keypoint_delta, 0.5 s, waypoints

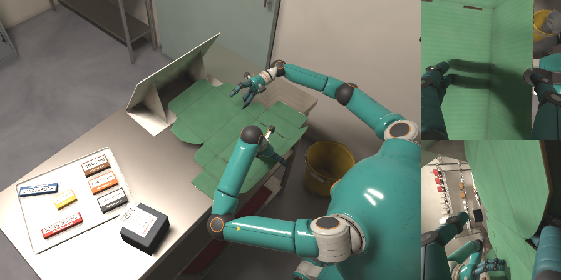R 101 1098 1059, -81 28 -52, 23 96 15, 70, tips 0 -44 146, 12 43 146, -12 44 147. L 226 1127 797, 39 87 29, 74 -11 -66, 125, tips 0 72 146, 12 -71 147, -12 -70 146. Base. Camera 1158, 0 79 61, 100 0 0

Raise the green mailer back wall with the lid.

R514475493524496471488484502t500500500i500500500m500493499 L497510504509492491504507496t500499500i500501500m500498500 B500500500
